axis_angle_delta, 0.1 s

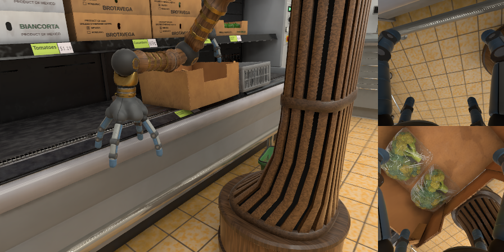R 583 -131 933, 17 2 -99, -99 3 -17, 195, tips 0 -125 169, 125 0 169, 0 124 169, -124 0 170. L 294 625 701, 6 5 -100, 51 -86 -1, 195, tips 0 110 179, 110 0 179, 0 -110 179, -110 0 179. Camera -405 1072 1052, 64 -69 -33, -74 -67 -3

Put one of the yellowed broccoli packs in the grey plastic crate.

right position: 2.1 4.7 -1.0; rotation: -0.25 -0.45 0.86 7.3; thumb: 0.0 0.0 -0.1; index: 0.0 0.0 0.0; middle: 0.0 0.0 0.0; ring: 0.0 0.0 0.0
left position: 0.0 0.0 0.0
